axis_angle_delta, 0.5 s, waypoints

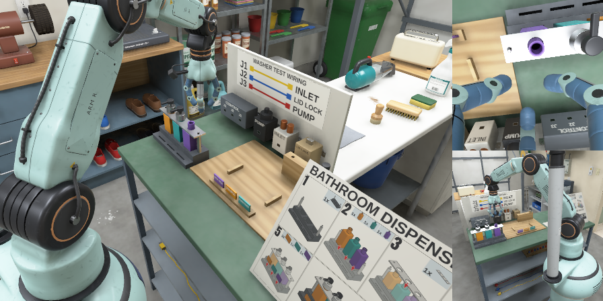R 542 142 199, -1 1 -100, 79 61 0, 40, tips 0 -28 146, 24 14 147, -24 14 147. Base. Camera -121 -491 679, 63 51 -59, 63 -78 1

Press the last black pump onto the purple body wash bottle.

position: 2.7 -18.8 -1.6; rotation: -0.79 -0.61 0.08 0.5; gripper: 4.0; thumb: 0.0 0.0 -0.1; index: 0.0 0.0 0.0; middle: 0.0 0.0 0.0
base: 0.0 0.0 0.0
